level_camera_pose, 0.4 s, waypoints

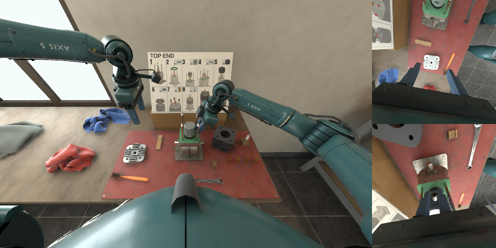R 57 421 378, -35 94 -1, 2 0 -100, 19. L -174 305 347, -1 100 0, -1 0 -100, 66. Base. Head 0 46. Camera 590, 0 72 70, 100 0 0
R514605345465594499502500400019 L456576337499600500499500400066 B500500500 E500500

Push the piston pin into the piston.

R518605345
